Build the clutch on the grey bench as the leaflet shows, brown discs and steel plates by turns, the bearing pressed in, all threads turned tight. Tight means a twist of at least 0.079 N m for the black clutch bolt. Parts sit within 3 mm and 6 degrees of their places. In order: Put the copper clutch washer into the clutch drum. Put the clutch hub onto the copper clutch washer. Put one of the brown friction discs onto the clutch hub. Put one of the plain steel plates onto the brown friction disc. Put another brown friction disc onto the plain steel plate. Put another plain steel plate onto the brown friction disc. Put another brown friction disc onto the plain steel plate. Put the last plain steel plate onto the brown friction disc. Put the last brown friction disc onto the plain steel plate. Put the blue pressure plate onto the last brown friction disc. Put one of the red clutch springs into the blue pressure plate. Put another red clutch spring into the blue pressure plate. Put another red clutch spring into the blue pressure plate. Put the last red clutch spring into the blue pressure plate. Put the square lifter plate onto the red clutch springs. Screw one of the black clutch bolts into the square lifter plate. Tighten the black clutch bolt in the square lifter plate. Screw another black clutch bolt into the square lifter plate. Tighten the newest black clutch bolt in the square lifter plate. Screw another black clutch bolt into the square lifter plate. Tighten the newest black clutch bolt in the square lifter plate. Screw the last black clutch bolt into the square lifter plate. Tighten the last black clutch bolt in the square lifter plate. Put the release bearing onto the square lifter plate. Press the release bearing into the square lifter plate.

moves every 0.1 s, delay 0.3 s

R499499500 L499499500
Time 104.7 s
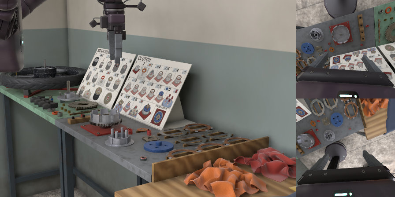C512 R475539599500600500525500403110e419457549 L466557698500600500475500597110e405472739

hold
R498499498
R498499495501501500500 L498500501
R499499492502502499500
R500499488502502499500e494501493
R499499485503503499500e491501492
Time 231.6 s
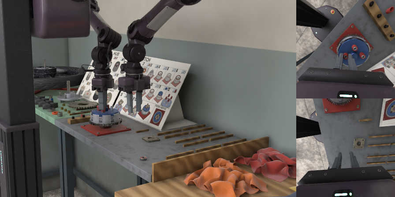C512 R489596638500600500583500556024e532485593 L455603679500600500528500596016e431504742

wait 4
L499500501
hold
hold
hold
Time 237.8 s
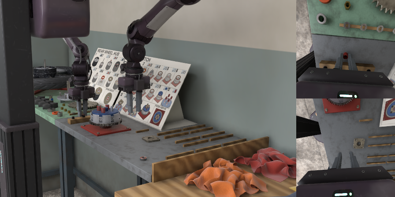C512 R489596638500600500583500556024e532485593 L426623727500600500583500556016e381498753

L500491498
L502483496
L507476491
L513472484
L520471477
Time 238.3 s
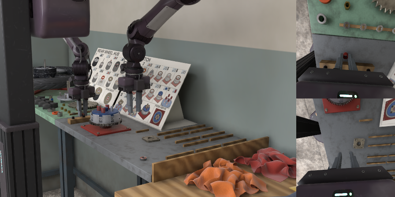C512 R489596638500600500583500556024e532485593 L426622727500600500583500556016e380497753

L525473470
L529475466e538504504
L529476465e544504502
L529476465e547504499
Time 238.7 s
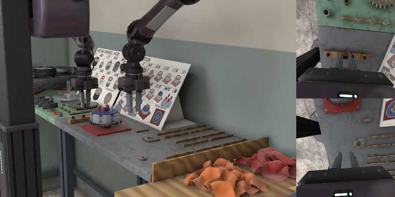C512 R489596638500600500583500556024e532485593 L432610721500600500583500556016e381495753

L529477464e549504496
L529482463e552506491
L530487463e553507486
L528494465e548508483
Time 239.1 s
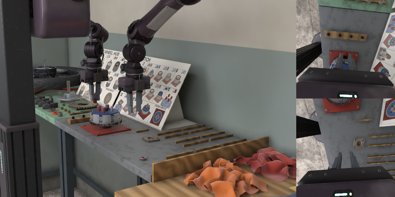C512 R489596638500600500583500556024e532485593 L445599706500600500583500555016e399496754

L524501469e543503482
L516507478e532498486
L508509489e517500491
L502506496e506502496
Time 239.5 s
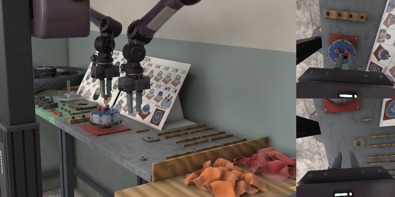C512 R489596637500600500583500556024e532485593 L458593690500600500583500556016e422499748

hold
hold
hold
hold
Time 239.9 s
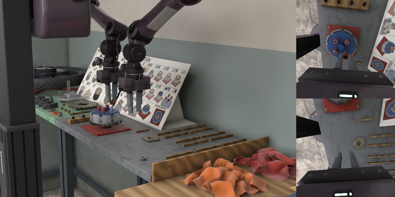C512 R489596637500600500583500556024e532486593 L463597684500600500583500556016e431500744

hold
hold
L498500500
hold
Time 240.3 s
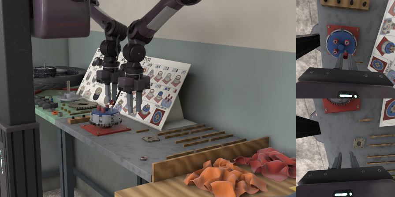C512 R489596637500600500583500556024e532485593 L463597684500600500583500556016e431500744

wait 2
L500501500
L500503500
L500504500
L500505501
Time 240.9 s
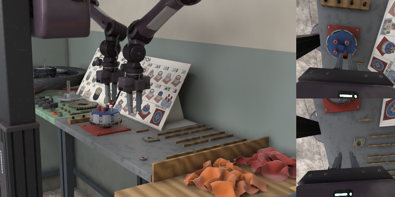C512 R489596637500600500583500556024e532485593 L463597684500600500583500556016e431500744

L499505500
L499505500
L499505500
L499505500
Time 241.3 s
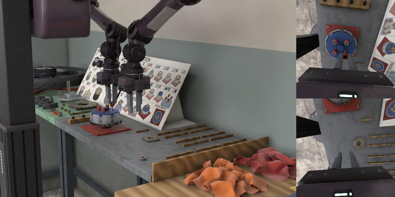C512 R489596637500600500583500556024e532485593 L464599684500600500583500555016e431501744

L499505500
L499505500501500500510
L499503500501500500509
hold
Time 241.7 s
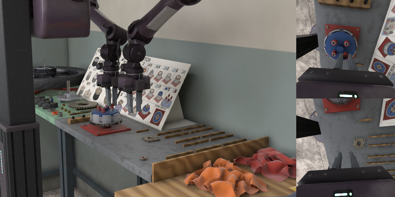C512 R489596637500600500583500556024e532485593 L464601684500600500583500556016e431502743

hold
hold
hold
hold
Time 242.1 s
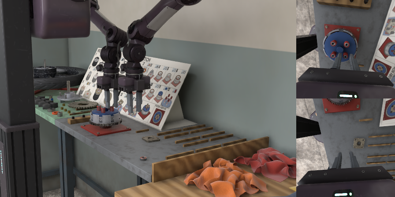C512 R489596637500600500583500556024e532485593 L464603684500600501583500555025e431503743

hold
R504505503500501500540 L498493501
R509513506500502500540e499512498 L496487504
R515522510500504500540e498521496 L490486512
R521528514500506500540 L483489520
R523530515500507500533 L476492528
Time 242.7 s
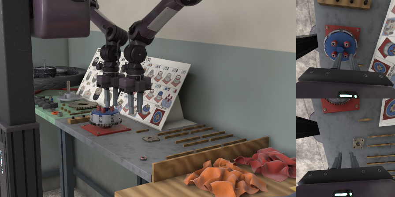C512 R490598639500600500584500555024e532486593 L463601685500600501583500556025e431502743

R521528515500507499500 L471495535
R516522511 L469498537e449485518
R510514507 L469499537e447486513
R505506503501501500500 L469499536500500500500e445487508
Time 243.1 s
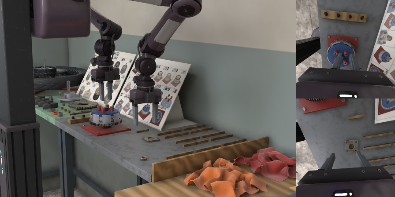C512 R500610644499600500588501547073e531495593 L455596695500600501583500556025e420497750

L469499536e445487503
L470499537e447489497
L471499536e449490494
L472500534e457491491
